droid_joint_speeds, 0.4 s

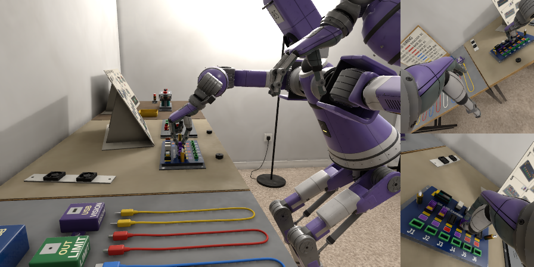R joints 127 13 -93 88 -125 80 -99, 609 49 45, 0 0 -100, 100 -3 0, 1, tips 15 35 124, 16 56 126, 7 45 62, -10 43 55. L joints 148 97 -61 127 100 -100 31, 348 367 259, 0 0 -100, -100 0 0, 96, tips 15 12 123, 21 -106 124, 4 -106 125, -13 -107 122. Torso joints 281. Base. Camera 633 942 317, -10 -96 -26, -99 10 1

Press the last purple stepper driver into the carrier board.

[0.02, 0.00, 0.02, 0.01, 0.02, 0.02, -0.01, 1.00, -0.009, -0.059, 0.025, -0.013, 0.063, 0.031, 0.000, 0.000, 0.000, 0.000, 0.000, 0.000, 0.00, 0.01, 0.00, 0.01, 0.00, 0.00, 0.00, 0.00, 0.000, 0.000, 0.000, 0.000, 0.000, 0.000, 0.000, 0.000, 0.000, 0.000, 0.000, 0.000, 0.001, 0.000, 0.000, 0.000]
